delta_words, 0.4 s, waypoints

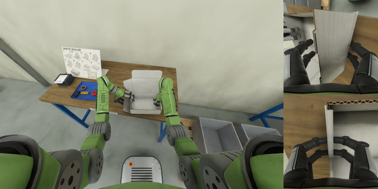R 156 694 433, 0 100 0, -100 0 2, 4, tips 18 -10 129, 18 11 129, -18 11 130, -18 -10 130. L -109 649 444, 57 82 -1, -82 57 1, 89, tips 18 52 147, 18 -53 147, -18 -52 147, -18 52 147. Base. Head 0 52. Camera 729, 0 79 61, 100 0 0

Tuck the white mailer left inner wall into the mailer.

R left 1 down 1 near 1 tipaway 0 close 4t500514491i499479484m500478484r499524482 L right 26 up 22 near 1 tipleft 1 open 5t500502500i500498500m500497500r500504500 B500500500 E495502
